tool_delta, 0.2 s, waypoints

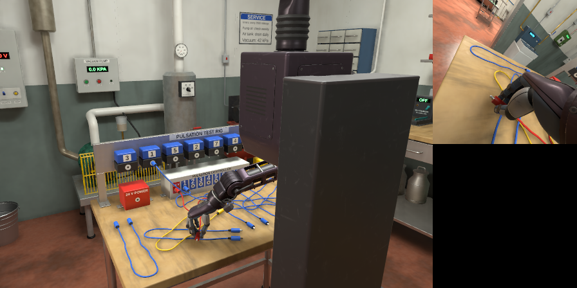R -60 559 874, -8 100 -5, -100 -7 3, 8, tips 14 25 105, 19 46 106, 4 46 106, -11 42 102, -23 39 92. Base. Camera 1414, 0 28 96, 100 0 0

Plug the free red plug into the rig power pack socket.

R500500499502501502492t500522493i498487495m500493497r500498499l500500500
